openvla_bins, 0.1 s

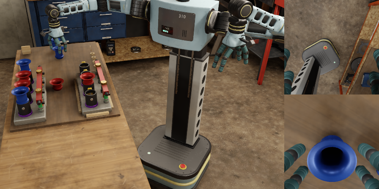R -492 -271 1851, 0 84 54, -70 -39 60, 72, tips 19 -44 131, 19 44 131, -19 44 131, -19 -44 131. L 350 -125 1251, -1 84 54, -87 26 -42, 112, tips 19 66 131, 19 -66 131, -19 -66 131, -19 66 131. Base. Camera 1702, 1 -84 -54

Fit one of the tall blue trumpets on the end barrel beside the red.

128 131 130 128 128 128 109 128 128 128 128 128 128 128 128 128 128 128 128 128 128 128 128 128 128 255 128 128 128 128 128 128 128 128 128 128 128 128 128 128 128
